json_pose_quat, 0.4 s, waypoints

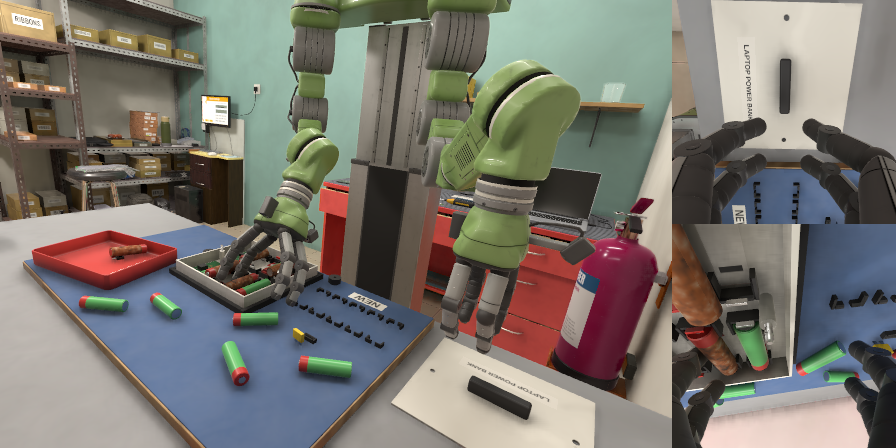R 536 101 52, 59 9 -80, 1 99 12, 121, tips 19 -71 145, 18 65 147, -18 65 146, -18 -65 147. L 471 421 90, 0 0 -100, 100 -2 0, 31, tips 19 24 147, 18 -24 147, -18 -24 146, -18 24 146. Base. Camera 878 489 314, -78 -55 -28, -59 80 9
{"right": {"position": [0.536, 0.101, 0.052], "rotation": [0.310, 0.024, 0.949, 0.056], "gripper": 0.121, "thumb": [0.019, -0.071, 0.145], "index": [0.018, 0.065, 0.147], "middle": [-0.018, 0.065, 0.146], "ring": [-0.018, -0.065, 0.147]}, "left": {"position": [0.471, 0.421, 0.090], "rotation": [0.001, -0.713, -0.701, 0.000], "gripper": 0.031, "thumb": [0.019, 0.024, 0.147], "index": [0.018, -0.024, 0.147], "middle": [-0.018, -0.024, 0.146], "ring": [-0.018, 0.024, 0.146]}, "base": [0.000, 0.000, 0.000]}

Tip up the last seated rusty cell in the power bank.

{"right": {"position": [0.535, 0.108, 0.055], "rotation": [0.310, 0.032, 0.947, 0.073], "gripper": 0.105, "thumb": [0.021, -0.032, 0.149], "middle": [-0.018, 0.066, 0.147], "ring": [-0.018, -0.066, 0.147]}, "left": {"position": [0.471, 0.422, 0.089], "rotation": [0.000, -0.713, -0.701, 0.002], "thumb": [0.019, 0.023, 0.146], "middle": [-0.018, -0.023, 0.146], "ring": [-0.018, 0.023, 0.146]}}
